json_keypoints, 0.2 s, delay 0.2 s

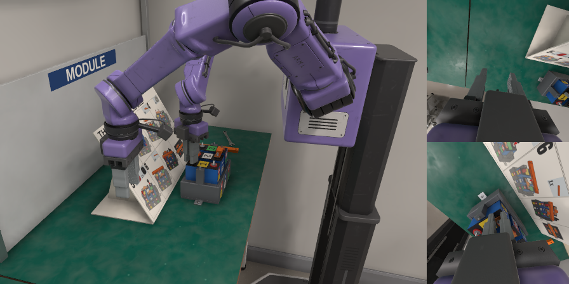R 386 44 934, 0 0 -100, 87 -50 0, 13. L 467 337 1013, 0 0 -100, -3 -100 0, 46. Base. Camera 195 943 1435, 12 -89 -44, -99 -15 3
{"right": {"points": [386.7, 44.2, 1053.7, 372.2, 52.3, 933.7, 400.7, 35.8, 933.7]}, "left": {"points": [466.9, 336.5, 1132.9, 465.8, 303.8, 1012.8, 467.5, 369.6, 1012.9]}, "base": [0.0, 0.0, 0.000]}

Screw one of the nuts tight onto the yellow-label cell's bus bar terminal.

{"right": {"points": [376.6, 45.3, 1053.8, 362.6, 36.4, 933.8, 390.7, 53.5, 933.7]}, "base": [0.1, 0.0, 0.000]}
